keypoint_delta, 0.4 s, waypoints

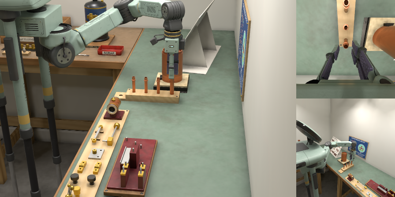R 87 660 1621, 0 100 0, 14 0 99, 36. Camera 783, 0 43 90, 100 1 0

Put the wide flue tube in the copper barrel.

R501515501501500508498500491
